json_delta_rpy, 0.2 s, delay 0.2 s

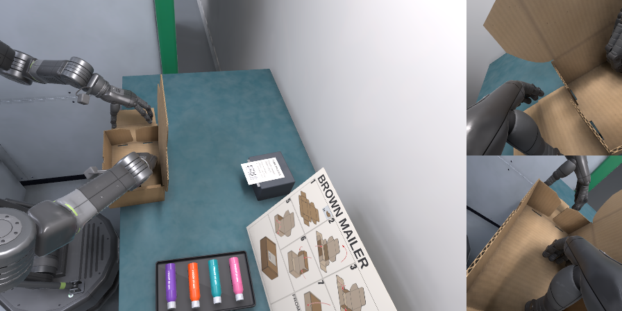R 456 -74 876, 0 1 -100, 9 100 1, 79, tips 16 -2 124, 21 93 125, 4 93 124, -13 95 122, -28 95 107. L 437 145 902, 10 -13 -99, -100 0 -10, 96, tips 16 13 123, 21 -106 124, 5 -107 125, -13 -107 121, -28 -103 103. Base. Camera 550 -612 1671, 20 58 -79, 97 -21 9

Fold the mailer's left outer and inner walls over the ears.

{"right": {"position": {"x": 0.3, "y": -0.5, "z": -0.2}, "grip": 0.80, "thumb": {"thumb_x": -0.1, "thumb_y": -1.1, "thumb_z": -0.7}, "middle": {"middle_x": 0.4, "middle_y": 0.9, "middle_z": 0.6}}, "left": {"position": {"x": 1.1, "y": -0.1, "z": -0.3}, "rotation": {"roll": -0.1, "pitch": -0.2, "yaw": -0.1}}}
